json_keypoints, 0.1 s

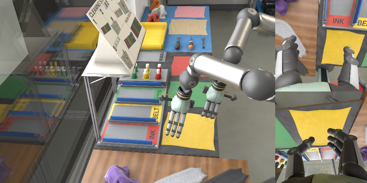R 524 82 131, 25 5 -97, -17 99 1, 36, tips 0 -28 145, 23 26 146, 0 26 147, -23 26 147. L 645 252 182, 24 5 -97, 18 -98 0, 126, tips 0 76 145, 23 -74 147, 0 -74 147, -23 -74 147. Base. Camera 396 1267 1097, 30 -76 -58, -94 -33 -7
{"right": {"points": [494.5, 76.6, 246.7, 529.0, 54.8, 130.5, 519.7, 110.2, 130.8], "thumb": [0.0, -27.7, 145.2], "index": [23.0, 25.7, 146.5], "middle": [0.0, 26.1, 146.7], "ring": [-23.0, 25.7, 146.6]}, "left": {"points": [615.1, 246.7, 298.5, 657.7, 180.4, 182.1, 631.4, 324.1, 182.4], "thumb": [0.0, 75.7, 144.9], "index": [23.0, -74.1, 146.5], "middle": [0.0, -74.1, 146.5], "ring": [-23.0, -74.1, 146.5]}, "base": [0.0, 0.0, 0.000]}

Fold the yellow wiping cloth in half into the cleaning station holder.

{"right": {"points": [494.7, 76.7, 246.8, 529.1, 54.8, 130.5, 519.8, 110.2, 130.8], "thumb": [0.0, -27.3, 145.2], "index": [23.0, 26.1, 146.5], "middle": [0.0, 25.7, 146.8], "ring": [-23.0, 25.5, 146.7]}, "left": {"points": [614.7, 246.4, 279.5, 657.2, 180.1, 163.2, 630.9, 323.8, 163.4]}, "base": [0.1, -0.1, 0.000]}
